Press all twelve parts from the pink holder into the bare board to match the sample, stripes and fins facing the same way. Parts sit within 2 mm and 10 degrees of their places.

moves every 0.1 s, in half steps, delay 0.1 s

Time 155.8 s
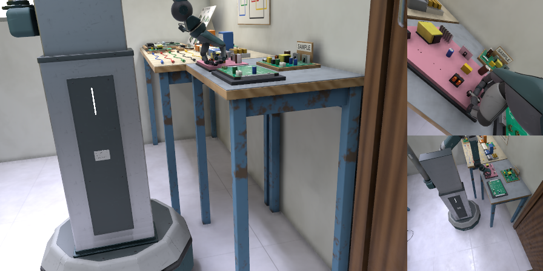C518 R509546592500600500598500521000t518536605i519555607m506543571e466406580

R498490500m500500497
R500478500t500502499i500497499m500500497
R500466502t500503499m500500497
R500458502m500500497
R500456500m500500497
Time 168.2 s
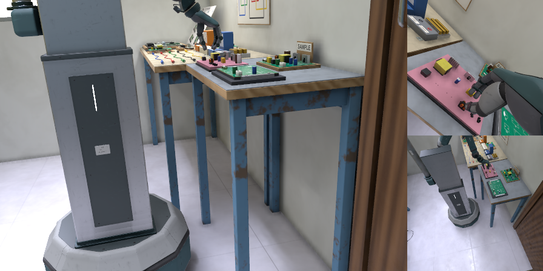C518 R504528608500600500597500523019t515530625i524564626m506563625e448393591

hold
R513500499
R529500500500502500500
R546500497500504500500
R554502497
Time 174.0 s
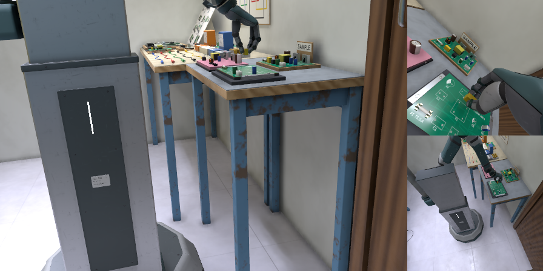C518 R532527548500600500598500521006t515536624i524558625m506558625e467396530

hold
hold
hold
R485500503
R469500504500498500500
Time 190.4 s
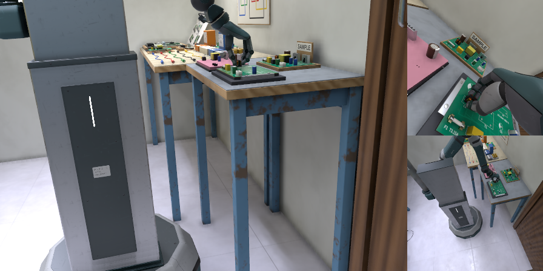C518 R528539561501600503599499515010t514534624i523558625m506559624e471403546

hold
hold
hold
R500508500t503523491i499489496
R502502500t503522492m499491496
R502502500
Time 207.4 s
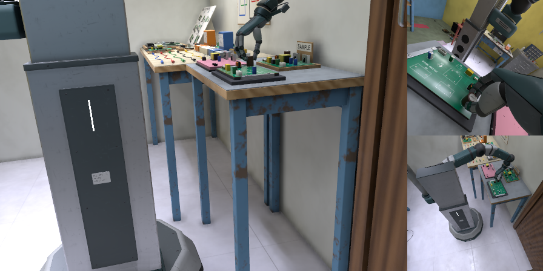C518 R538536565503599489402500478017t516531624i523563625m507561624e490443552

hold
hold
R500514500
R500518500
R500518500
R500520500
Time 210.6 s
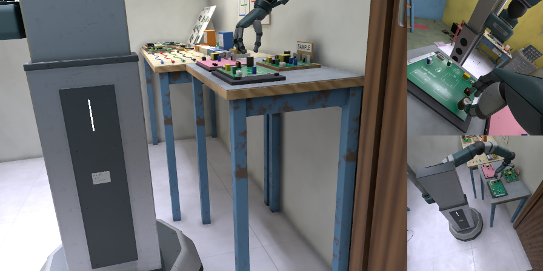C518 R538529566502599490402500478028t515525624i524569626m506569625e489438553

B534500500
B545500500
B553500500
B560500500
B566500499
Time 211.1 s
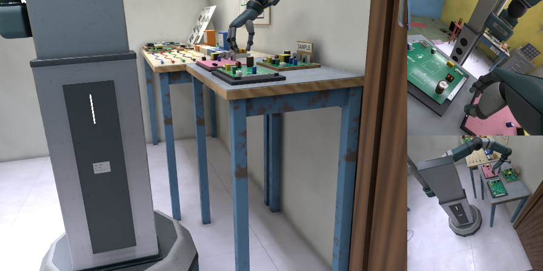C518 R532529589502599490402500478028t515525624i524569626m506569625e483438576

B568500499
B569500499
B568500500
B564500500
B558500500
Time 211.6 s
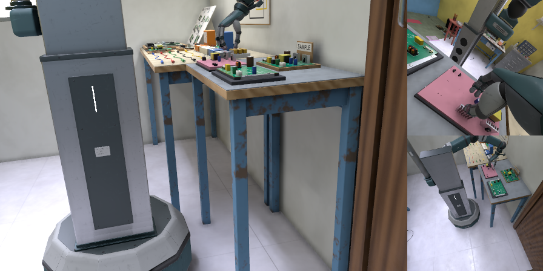C518 R524529623502599489402500479028t515525624i524569626m506569625e475438611

B550500500
B541500500
B531500500
B519500500
hold
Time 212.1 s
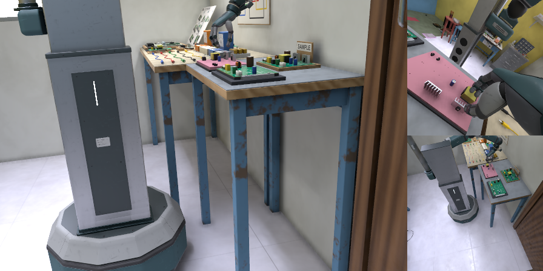C518 R519529643502599489402500479028t515525624i524569626m506569625e470438630

hold
hold
hold
hold
hold
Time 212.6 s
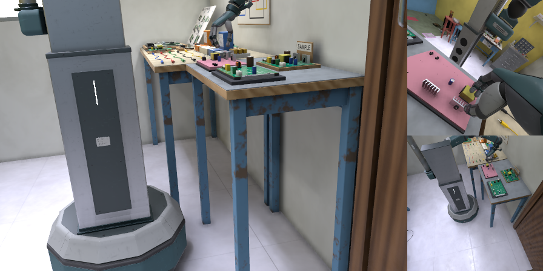C518 R519529642502599489402500479028t515525624i524569626m506569625e470438630

R496500499t500498500i500501500m500501500
R483500494t500495500i500504500m500504500
R470500490498502500500
R462506488
R462514488
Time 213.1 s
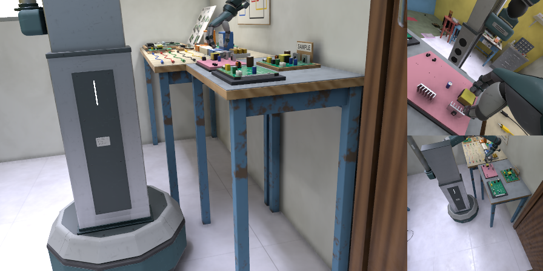C518 R514530641503599489402500479036t515521624i524572626m506572625e468433629

R475524493
R491528496
R500528500
R502522500
R500514500
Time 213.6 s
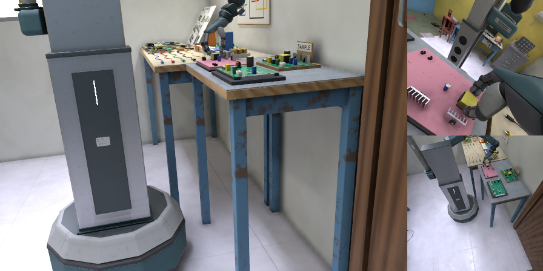C518 R511536640502599488402500479037t515521624i524573626m506573625e469434629

R500508500
hold
R500502500
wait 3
Rt500505500i500494500m500495500
hold
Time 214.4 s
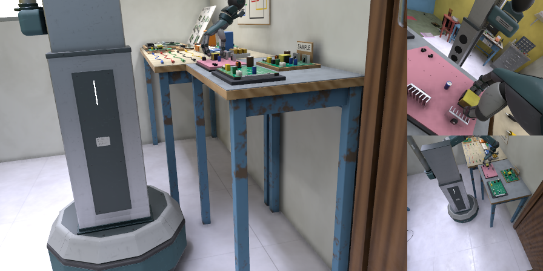C518 R511538640502599488402500479037t515521624i524573626m506573625e469434630

Ri500494500m500495500
Rt501500500i500498500m500499500
Rt501507499i499495499m500497499
Rt502515496i499492497m500493497
Rt502520495i498489497m500491497
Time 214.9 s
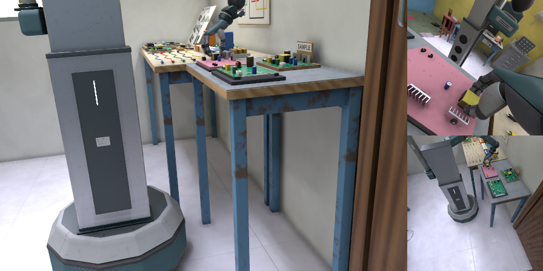C518 R511538640502599488402500479029t515524624i524568626m506569625e469434630

Rm500491497
R500496500t502519495m500491497
R500492500i499489497
R500484500
R500472500
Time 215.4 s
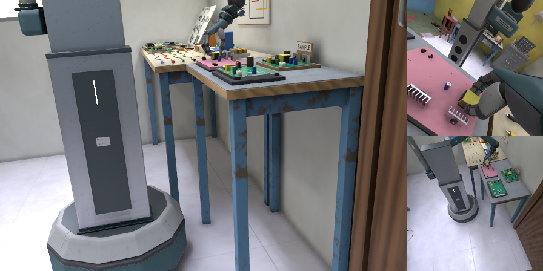C518 R511536640502599488402500479028t515525624i524568625m507568625e469433629

R500462500
R498454500
R498456500
R500464500
R500478500
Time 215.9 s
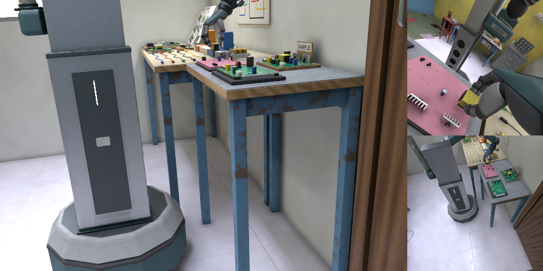C518 R511526640503599489402500479028t515525624i524567625m507568625e466427628

hold
hold
hold
B498500500
B491500500
B480500500
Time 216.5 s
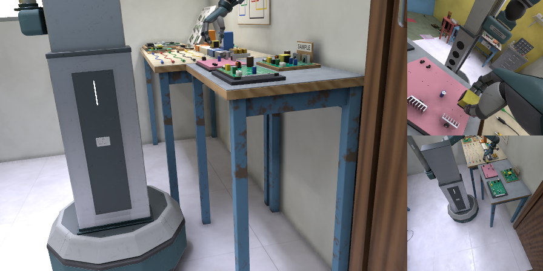C518 R511525638502599488402500479028t515525624i524567625m507568625e466426627

B469500500
B459500500
B451500501
B444500501
B438500501
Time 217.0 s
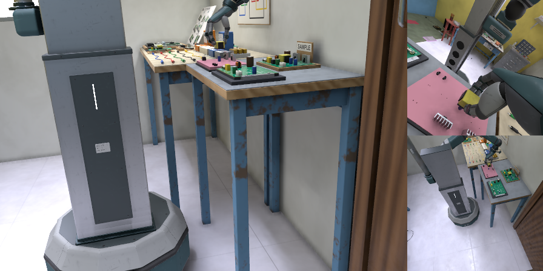C518 R516525618502599488402500479028t515525624i524567625m507568625e471426606

B433500500
B430500500
B429500500
B430500501
B432500501
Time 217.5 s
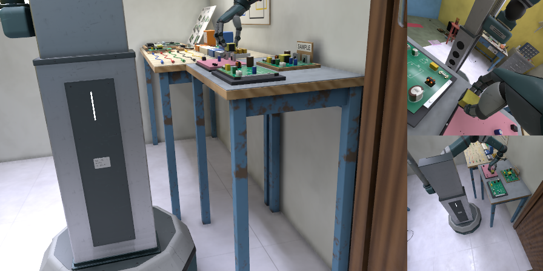C518 R525525582502599489402500479028t515525624i524567625m507568625e480426571

B436500501
B442500500
B449500500
B456500500
B465500500
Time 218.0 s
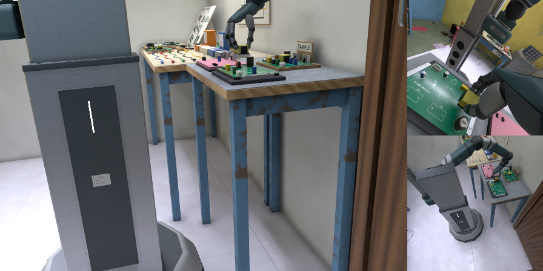C518 R532525552502599489402500479028t515525624i524567625m507568625e487426543

B476500500
B487500500
hold
hold
hold
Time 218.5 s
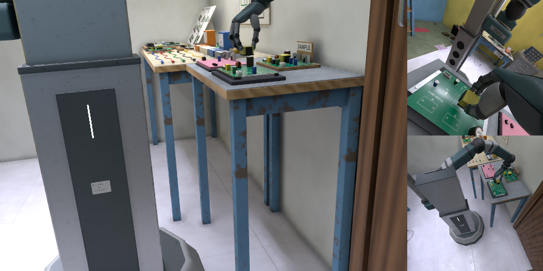C518 R533525548502599488402500479028t515525624i524567625m507568625e489426536

hold
hold
R490506488500500502500
R482516478502502502500
R486528481
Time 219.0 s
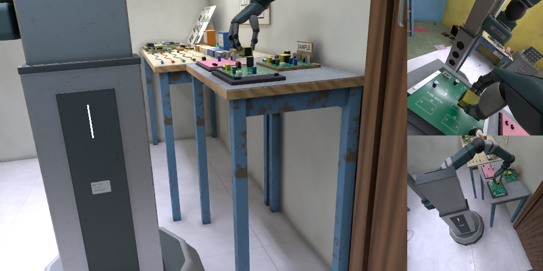C518 R531527545501599489402499480028t515525624i524567625m507568625e489426535

R495534493
R500534500500500502500
R500528500
R500518500
R498512500
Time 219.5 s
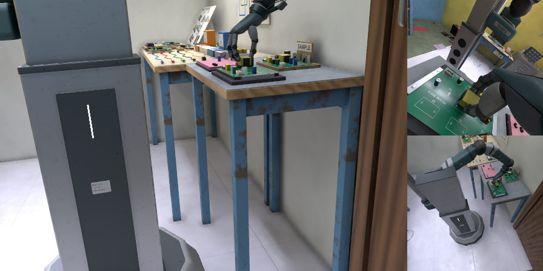C518 R531534545500599489402498480028t515525624i524567625m507568625e491430536

hold
hold
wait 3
R502500498
R503502496500500498500
hold
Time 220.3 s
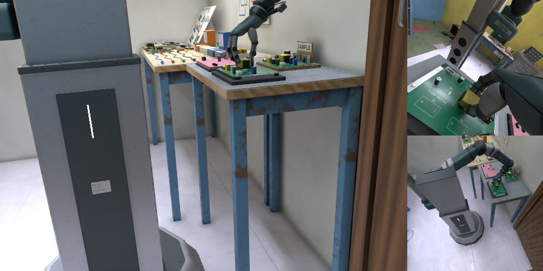C518 R531535544501599489402498480028t515525624i524567625m507568625e491431535

hold
R500500500
R500504500
R498508500
R498510500
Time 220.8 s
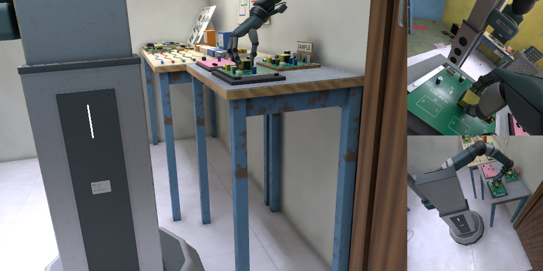C518 R531536544501599489402499480028t515525624i524567625m507568625e491431535

hold
hold
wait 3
R500512500t503529490i498485496m499486495
R500522500t504537485i497482494m499483493
R500526500i497481494
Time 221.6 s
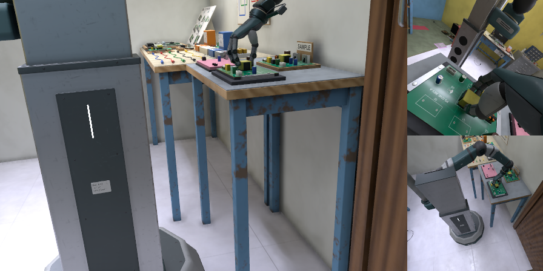C518 R531537544502599489402499480027t515526624i524567625m507568625e491432536

R500530500i497480493m499482493
R500530500
R500532500
R500532498500500502500
R500530498
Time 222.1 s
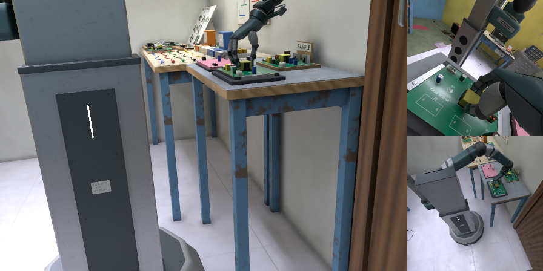C518 R531537544502599489402500480026t516526624i524567625m507567624e491432536

R500522498
R500514500
R500506500
R500502500
R500502498
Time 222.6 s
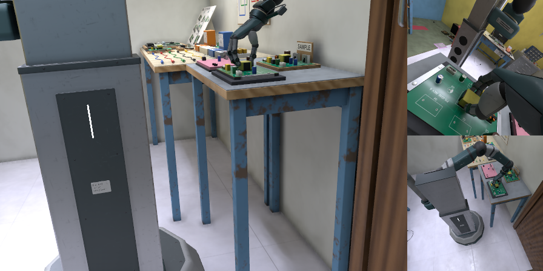C518 R531537544501599489402499480026t516526624i524567625m507567625e491432536

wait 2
R500500500t503529490i498485496m499486495
Rt501510498i499495499m499495499
R500498500t500499500i500501500m500501500
Rt500497500i500503500m500503500
R500492500t500495500i500505500m501505500
R500484500t500495500i500505500m500505500
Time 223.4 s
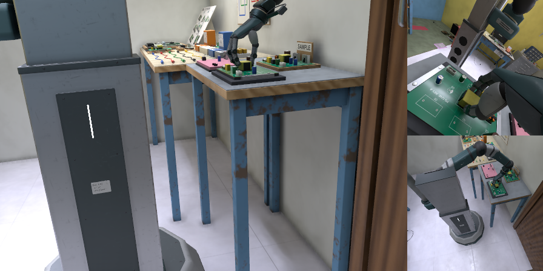C518 R531536544501599489402499480033t515522624i524570625m507571625e491431535

R500476500t500497500i500503500m499503500
R500470500t500499500m499500500
R500472500t500501500i499499500
R500478500
R500488500
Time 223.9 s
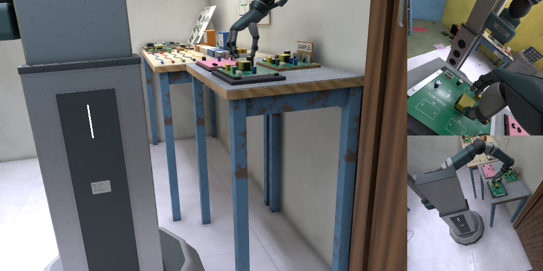C518 R531530544501599489402499480038t515520624i524573625m507573625e489427535

hold
hold
hold
B505500500
B514500500
B525500500
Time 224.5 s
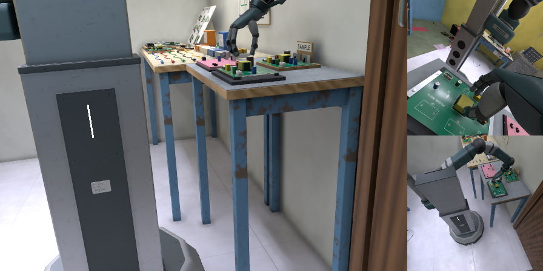C518 R530529547501599489402499480037t515520624i523573625m507573625e489427537

B535500500
B544500500
B552500500
B559500499
B564500499
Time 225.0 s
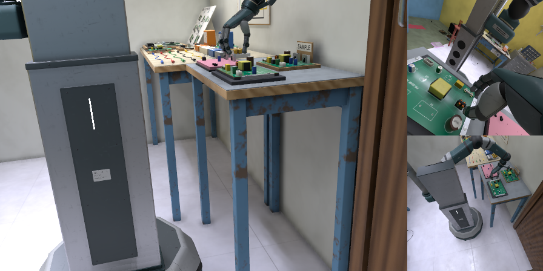C518 R525529569501599489402499480037t515520624i523573625m507573625e483427560

B568500499
B571500500
B572500500
B571500500
B568500499
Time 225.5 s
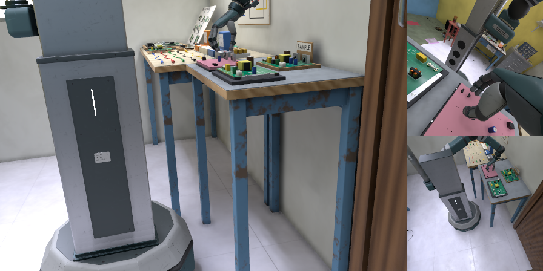C518 R516529605501599489402499480037t515520624i523573625m507573625e474427595

B564500499
B558500499
B552500500
B544500500
B535500500
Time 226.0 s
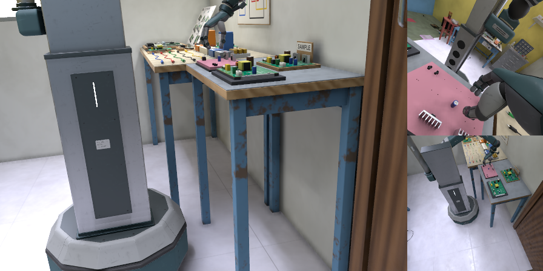C518 R509529633501599489402499480037t515520624i523573625m507573625e468427624

B525500500
B514500500
hold
hold
hold
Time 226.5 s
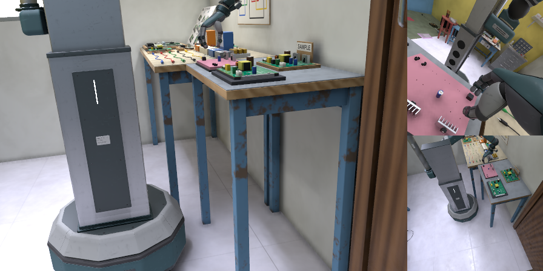C518 R508529639501599489402499480037t515520624i523573625m507573625e466427630

hold
hold
R490500500t500504500i500495500m500495500
R480500500
R467500501498500498500t500504500i500495500m500495500
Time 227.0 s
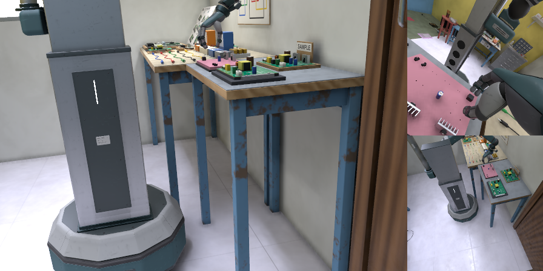C518 R506529639501599489402499480031t515523624i523569626m507569625e465425630

R463500502498500498500t500504500i500496500m500496500
R465506503t500504500m500497500
R473516501500498500500t500504500
R485530501t500502500i500498500m500498500
R494540499500500500500t501508498i500495498m500495498
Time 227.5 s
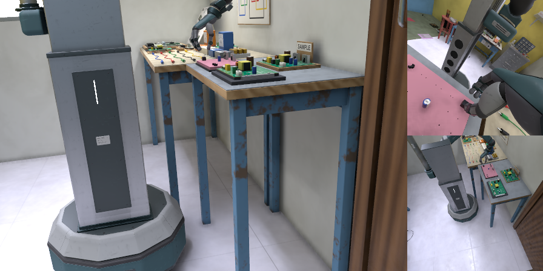C518 R498533640503599488402500479022t515528624i523565626m506565625e463422632

R500538500t500503499i500498499m500498499
R500530498t500500501i500501500m500501500
R500520500t499497501
R500512500
R500506500
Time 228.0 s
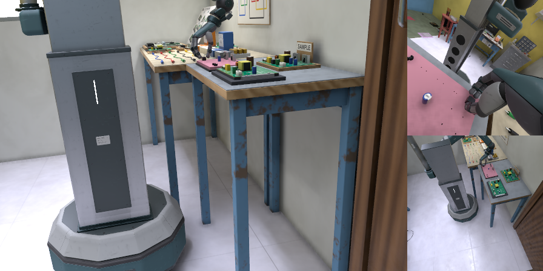C518 R498540640503599488402500479020t515529624i523564625m506564625e465426633

hold
hold
R500500500
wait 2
R500500502t500505500i500496500m500495500
R499500504
Rt500505500i500495500
R500500502t500504500i500495500m500495500
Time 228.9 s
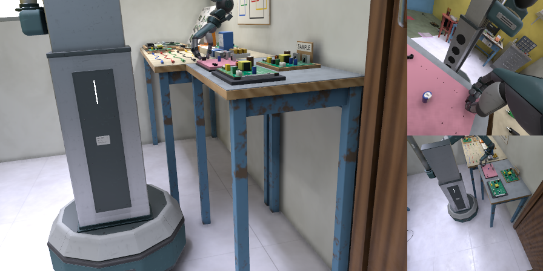C518 R498540640503599488402500479014t515532624i523562625m507561625e465427633

R500500500500500500500t500499500i500497500m499500500
Rt501507498i500498499m500497499
Rt501514495i499495498m499494497
Rt502520493i499492497m500491496
hold
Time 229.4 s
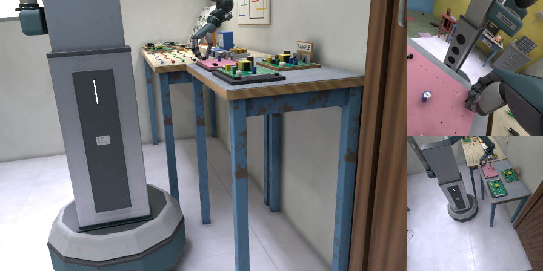C518 R498540640503599488402500479011t515534624i524560625m506560625e465427633

Ri498491497m500490496
R500496500
R500490500
R500478500
R500466500
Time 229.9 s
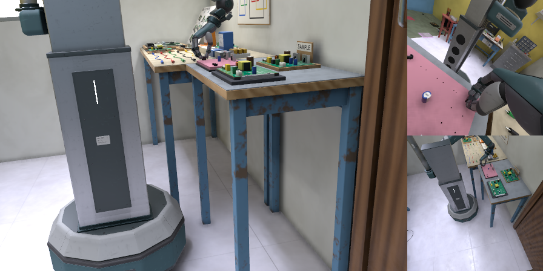C518 R498538640503599488402500479010t515535624i523560625m507559625e464425633

R500458500
R498456500
R500460500
R500470500
hold
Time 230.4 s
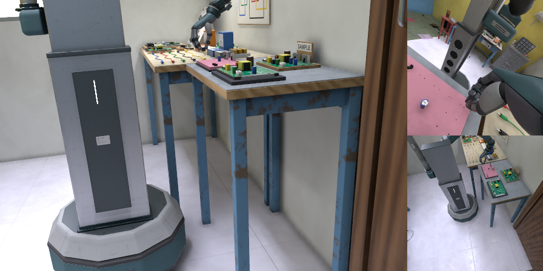C518 R498528640503599488402500479010t515535624i523560625m507559625e461419632

R500496500
hold
hold
hold
B495500500
B487500500
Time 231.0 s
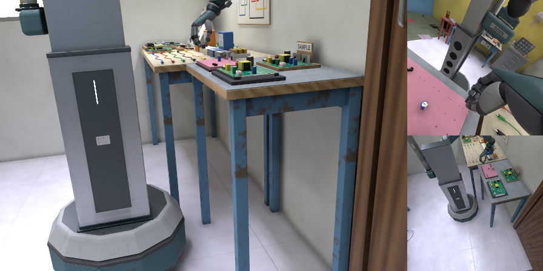C518 R498528640503599488402500479010t515535624i523560625m507559625e461419631

B476500500
B467500500
B458500500
B450500500
B442500500
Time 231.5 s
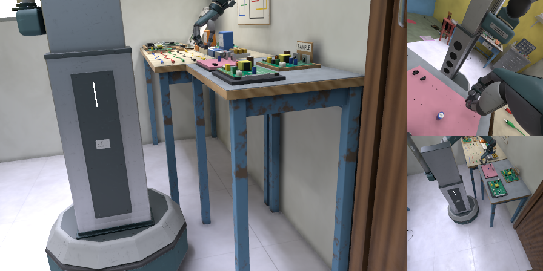C518 R503528623503599487402500479010t515535624i523560625m507559625e465419613

B437500501
B433500501
B430500501
B428500500
B427500500
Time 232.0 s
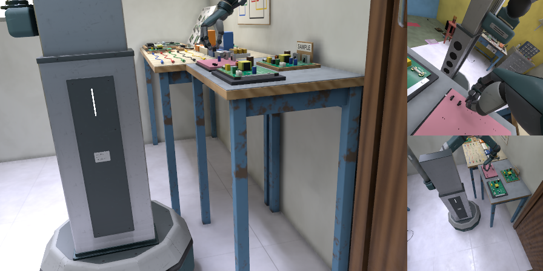C518 R510528592503599488402500479010t515535624i523560625m507559625e474419579

B429500500
B432500500
B437500500
B442500501
B448500501
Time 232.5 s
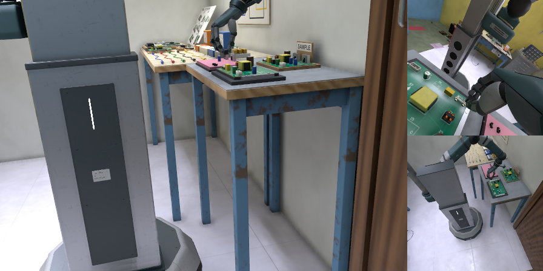C518 R519528554503599488402500479010t515535624i523560625m507559625e482419546

B455500500
B464500500
B474500500
B483500500
hold
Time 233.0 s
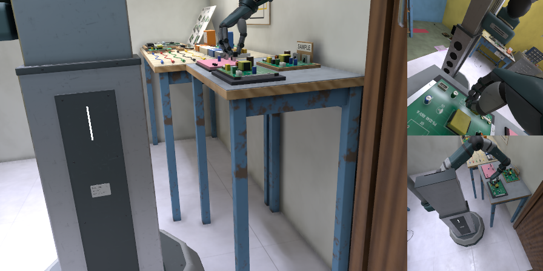C518 R523528538503599488402500479010t515535624i523560625m507559625e486419529

hold
hold
hold
hold
R486508509498498500500
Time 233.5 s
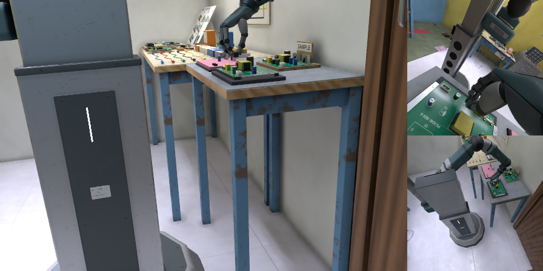C518 R523528538503599488402500479010t515535624i523560625m507559625e486419529

R472516519498496500500
R476528517t501517494i499491497m499490495
R491534506
R500536500500500500500
R500528498
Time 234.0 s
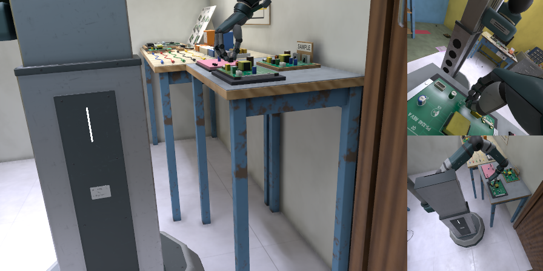C518 R519535540503599486403500477010t515534624i524559625m507559625e486421532

R500518500
R500512500
hold
hold
hold
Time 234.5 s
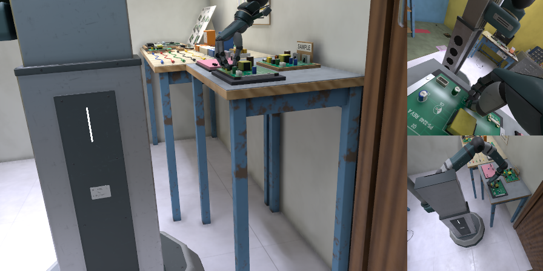C518 R519538540503599486403500477010t515534624i524559625m507559625e487423532

hold
hold
R501500496498502500500t502520492i499490496m498489494
R501500496498504500500t502521492
R501502496498504500500i498490496
Rm500489495
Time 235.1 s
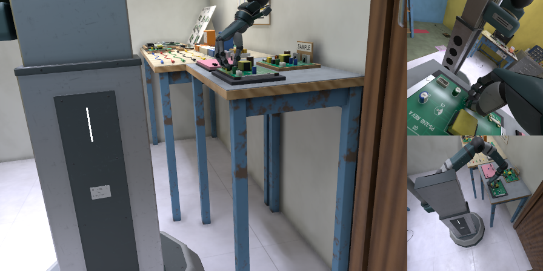C518 R520538540503599485402500479009t515534624i524559625m505558624e488423532

R500502500
R500506500
R500510500
R500512500
R500514500
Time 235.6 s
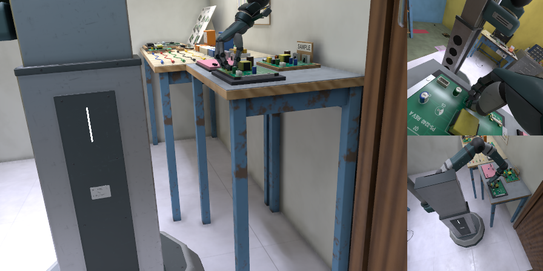C518 R520538540503599485402500479009t515534624i523559625m506559625e488424532

R500518500
hold
Rt502522492m499490496
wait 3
R502520500t503527488i498487495m499487494
R502524502500500500500t503529488
